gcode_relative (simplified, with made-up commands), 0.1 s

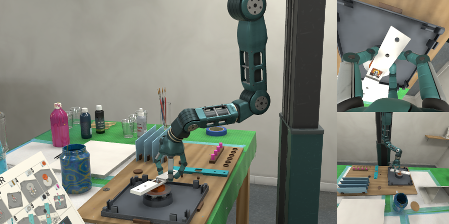R 349 52 99, 4 -2 -100, -86 51 -5, 39, tips 0 -44 153, 17 10 150, -17 10 148. Base. Camera 255 1608 753, 6 -97 -25, -100 -6 -3

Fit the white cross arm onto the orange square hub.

G91 G1 X0.1 Y0.0 Z-2.1 A0.0 B0.0 C0.0 S23.6
